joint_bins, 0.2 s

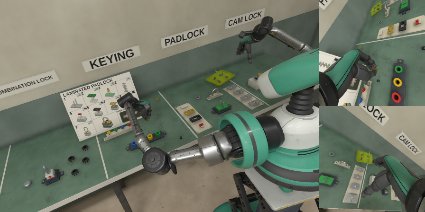R joints 103 33 -60 94 -116 102 -129, 561 -109 1164, 0 0 -100, 100 0 0, 96, tips 15 -12 123, 21 106 124, 4 106 125, -13 107 122, -28 104 102. L joints 26 72 4 83 96 -83 -45, 485 493 971, 1 0 -100, -77 64 0, 5, tips 15 -36 124, 23 -55 125, 6 -57 125, -10 -43 56, -22 -41 51. Torso joints 228. Camera -357 510 1701, 78 -9 -62, -22 -97 -13

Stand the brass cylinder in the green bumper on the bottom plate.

128 128 128 128 128 128 128 255 128 128 128 128 128 128 128 128 128 128 128 128 128 128 128 132 122 120 151 125 130 142 0 128 128 128 128 128 128 128 128 128 128 128 128 128 128 128 128
